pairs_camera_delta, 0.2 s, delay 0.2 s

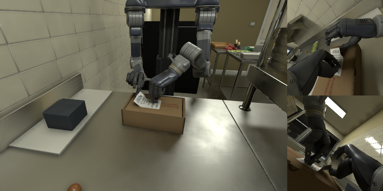R -29 -22 636, -12 75 -65, -1 -66 -75, 40, tips 15 19 125, 24 74 125, 6 74 125, -10 41 66, -21 39 59. L 52 16 641, -13 91 40, 92 -5 40, 0, tips 16 -45 122, 24 -55 126, 5 -48 124, -10 -42 60, -22 -40 55. Base. Camera 404, 0 -89 -46

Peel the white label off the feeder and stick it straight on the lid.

R: position x=-1 y=-1 z=+0 rotation rx=-0.1 ry=+0.0 rz=+0.2 grip=-1 thumb thumb_x=+0 thumb_y=+0 thumb_z=+0 index index_x=+0 index_y=+0 index_z=+0 middle middle_x=+0 middle_y=+0 middle_z=+0 ring ring_x=+0 ring_y=+0 ring_z=+0 little little_x=+0 little_y=+0 little_z=+0 | L: position x=+2 y=+5 z=+3 rotation rx=+0.6 ry=+0.1 rz=-0.3 thumb thumb_x=-2 thumb_y=+1 thumb_z=+0 index index_x=-1 index_y=+2 index_z=-1 middle middle_x=+0 middle_y=-1 middle_z=+1 ring ring_x=+0 ring_y=+0 ring_z=+0 little little_x=+1 little_y=+0 little_z=+0 | base forward=+0 left=+0 turn_left=+0.0
